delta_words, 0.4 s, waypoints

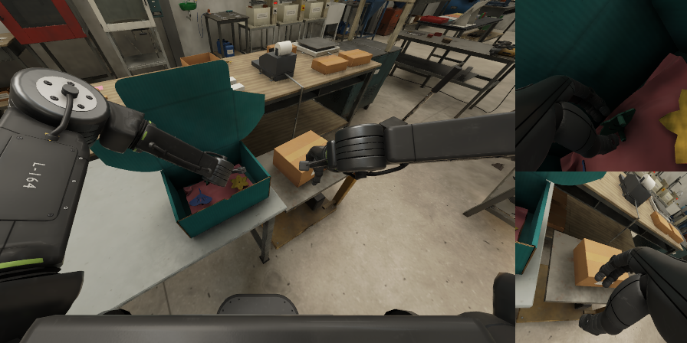R 150 365 299, 0 100 0, 1 0 100, 45, tips 13 10 104, 20 68 105, 5 68 105, -8 34 56, -18 33 50. L -164 519 405, -13 99 9, 47 14 -87, 25, tips 13 -21 104, 20 -58 105, 5 -59 105, -8 -34 55, -18 -33 50. Base. Head 0 50. Camera 576, 0 77 64, 100 0 0

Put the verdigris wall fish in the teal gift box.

R right 0t500500500i500500500m500500500r499500500l500500500 L close 11t499495500i500508500m500506500r500500500l500500500 B500500500 E501500
